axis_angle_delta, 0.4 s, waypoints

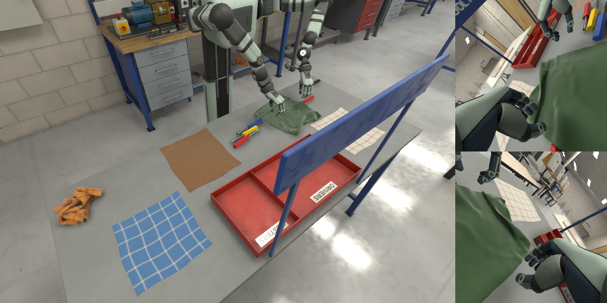R 518 -68 87, 2 1 -100, 94 35 2, 24, tips 13 21 104, 17 58 106, 4 57 105, -11 58 103. L 488 153 86, 2 -2 -100, -92 39 -3, 25, tips 12 -21 104, 18 -58 105, 3 -58 105, -11 -58 102. Base. Camera 1146 -794 770, -57 39 -72, 58 82 -1

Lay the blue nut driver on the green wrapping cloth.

right position: -6.5 -1.1 1.5; rotation: -0.01 0.07 -1.00 16.1; gripper: 2.4; thumb: 0.0 0.0 0.0; index: 0.0 0.0 0.0; middle: 0.0 0.0 0.0; ring: 0.0 -0.1 0.0
left position: -6.7 -0.2 1.6; rotation: 0.04 0.10 0.99 17.5; gripper: 2.5; thumb: 0.0 0.0 0.0; index: 0.0 0.0 0.0; ring: 0.0 0.0 0.0
base: 0.0 0.0 0.0
